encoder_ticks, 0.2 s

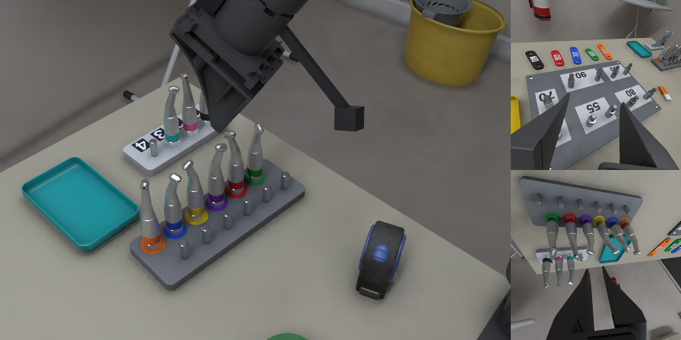R joints 11 0 103 46 80 -2, 409 -203 146, 48 27 -84, -32 94 12, 20. L joints -61 -3 138 60 26 77, 300 376 133, 73 -53 -43, -58 -82 4, 75. Camera 79 142 528, 46 -56 -69, -75 -66 2
2175,2044,3217,2567,2958,2020,20,1358,2011,3619,2726,2347,2920,75

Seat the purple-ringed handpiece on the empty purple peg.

2163,2016,3178,2637,2951,2007,35,1358,2011,3619,2726,2347,2920,75
